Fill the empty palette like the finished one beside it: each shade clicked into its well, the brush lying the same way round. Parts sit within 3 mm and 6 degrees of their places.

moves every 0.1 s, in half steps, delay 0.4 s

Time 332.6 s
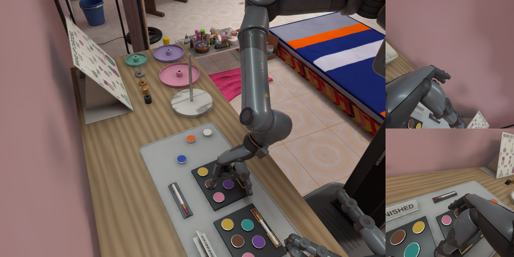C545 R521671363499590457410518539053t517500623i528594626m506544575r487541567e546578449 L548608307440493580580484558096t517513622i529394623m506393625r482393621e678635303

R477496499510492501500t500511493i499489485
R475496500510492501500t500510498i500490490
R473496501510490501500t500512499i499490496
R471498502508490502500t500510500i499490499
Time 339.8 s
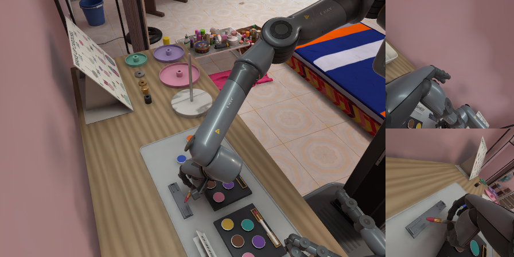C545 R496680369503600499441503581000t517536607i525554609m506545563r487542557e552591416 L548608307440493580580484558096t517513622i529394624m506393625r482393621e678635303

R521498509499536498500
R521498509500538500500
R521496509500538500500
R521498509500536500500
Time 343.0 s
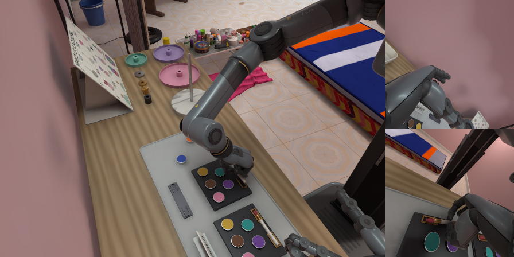C545 R528681382493600496600507502000t517536607i525554609m506545563r486543557e553605446 L548608307440493580580484558096t517513622i529394623m506393625r482393621e678635303

hold
R501500502
hold
R500500500
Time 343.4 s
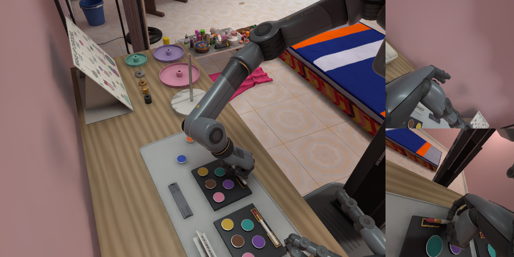C545 R529683382493600497600507499000t517536607i525554609m506545563r486543557e553606446 L548608307440493580580484558096t517513622i529394623m506393625r482393621e678635303

R497502499498502501500
R496506500497502502500
R497510502497502502500
R497510502
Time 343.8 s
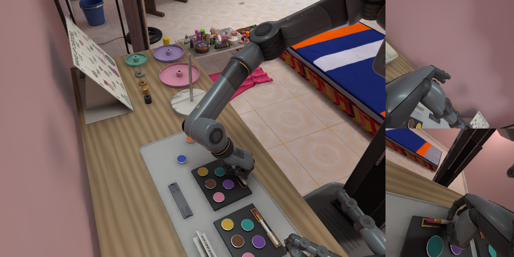C545 R529683382493600497600507499000t517536607i525554609m506545563r486543557e553606446 L548608307440493580580484558096t517513622i529394623m506393625r482393621e678635303

R498508501
R500506500
hold
hold
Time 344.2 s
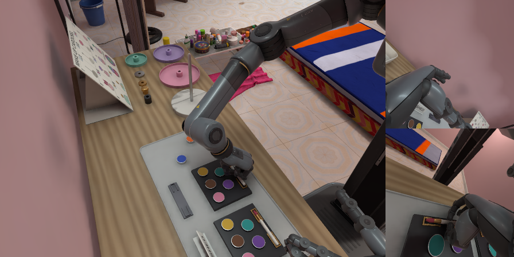C545 R528685382492600495600508497000t517536607i525554609m506545563r486543557e554606446 L548608307440493580580484558096t517513622i529394624m506393625r482393621e678635303

hold
hold
hold
R501500497
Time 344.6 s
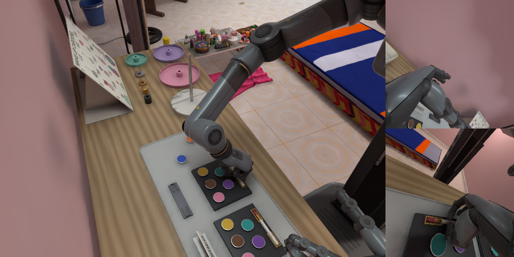C545 R528686382492600495600508497000t517536607i525554609m506545563r486543557e554607446 L548608307440493580580484558096t517513622i529394624m506393625r482393621e678635303

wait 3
R500498500t501502500i500497499
Rt501500500i500499500
Rt500499500i500501500
R500498500t500498499i500502499
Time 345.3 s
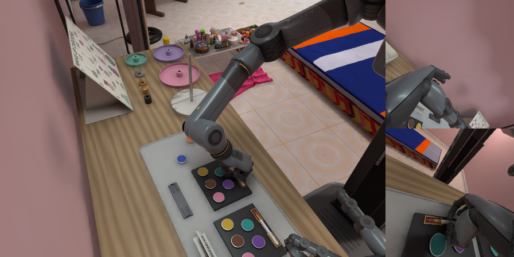C545 R528686382492600495600508497000t517536607i525554609m506545563r486543557e554607446 L548608307440493580580484558096t517513622i529394624m506393625r482393621e678635303

Rt500498499i500503499
R500498500t500497500i500503500
R500492500t500496500i500506500m500499504r500499504
R500482500t500498501m500498507r500499505
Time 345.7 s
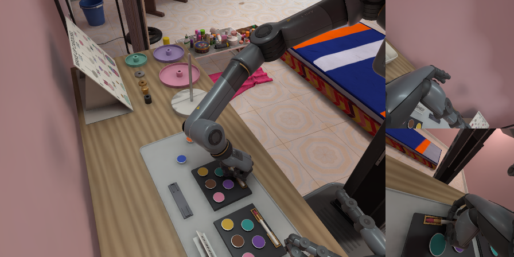C545 R528686382492600495600508497000t517534607i525556609m506545563r486543557e554607446 L548608307440493580580484558096t517513622i529394624m506393625r482393621e678635303

R502466503i500503500m500499508r500499505
R505454513499502498500t500498500i500503500m500500506r500499505
R514444538499510498500t501492501i501508501m500501505r500499504
R525442566500518496500t501488500i501513501m500500503r500499504
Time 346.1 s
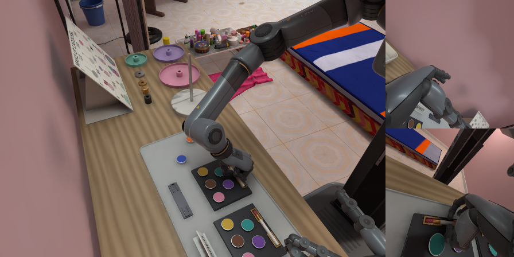C545 R528684382492600495600508497005t517531607i525561608m506544567r487542560e553606447 L548608307440493580580484558096t517513622i529394624m506393625r482393621e678635303

R533448584499526494500t500486501i501513500m500500502
R536458590500532491500t500490501
R535468588500536491500t500495500
R535472583500536491500
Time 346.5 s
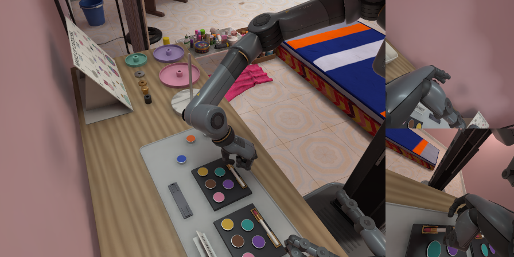C545 R531673390493600495599507490016t517524608i526569609m506544574r487541565e553601460 L548608306440493580580484558096t517513622i529394623m506393625r482393621e678635303

R533476580500536491500i500501500
R531480577500536491500
R527484570500534491500
R525486562500534491500
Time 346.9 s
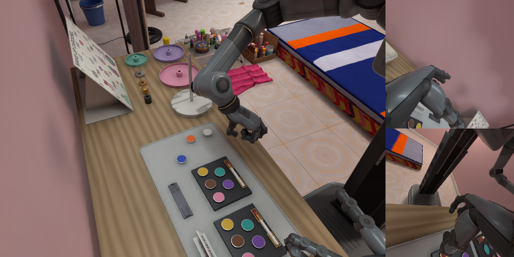C545 R539665408497600496594501466029t517515608i527577609m506544575r487540567e562594483 L548608307440493580580484558096t517513622i529394623m506393625r482393621e678635303

R518490545498528492500
R512494530499522494500
R507498517500516496500
R503498510499510498500
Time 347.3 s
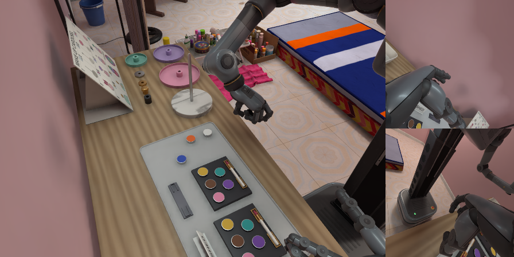C545 R545661424502600496582496442030t517515608i527578609m506544575r487540567e573583498 L548608307440493580580484558096t517513622i529394623m506393625r482393621e678635303

R500500504499506498500
R501500502
R500500500500502500500
R500500500
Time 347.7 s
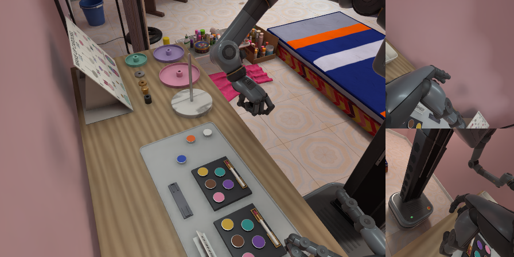C545 R547660428505600494573492432030t517515608i527578609m506544575r487540567e577578502 L548608307440493580580484558096t517513622i529394623m506393625r482393621e678635303

hold
hold
hold
hold
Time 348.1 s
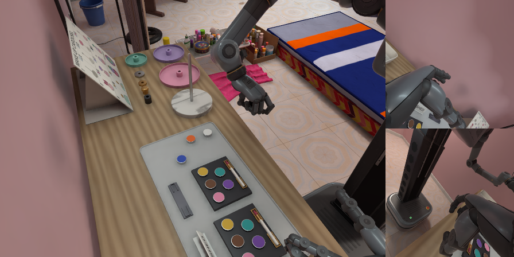C545 R547660428505600494572492431030t517515608i527578609m506544575r487540567e577578502 L548608307440493580580484558096t517513622i529394623m506393625r482393621e678635303

hold
hold
hold
hold
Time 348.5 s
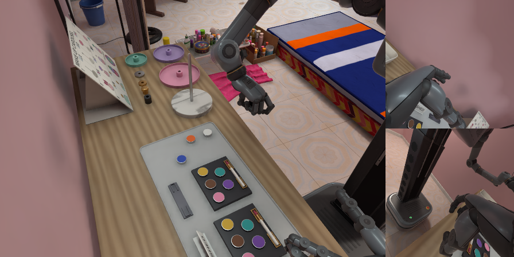C545 R547660428505600494572492431030t517515608i527578609m506544575r487540567e577578502 L548608307440493580580484558096t517513622i529394623m506393625r482393621e678635303

hold
hold
hold
hold
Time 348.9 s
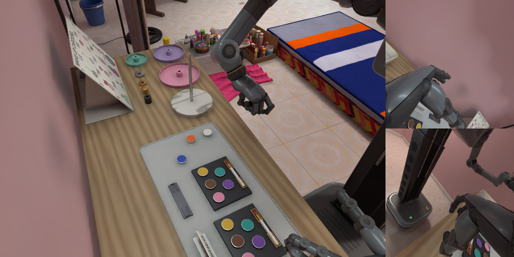C545 R547660428505600494572492431030t517515608i527578609m506544575r487540567e577578502 L548608307440493580580484558096t517513622i529394623m506393625r482393621e678635303

done
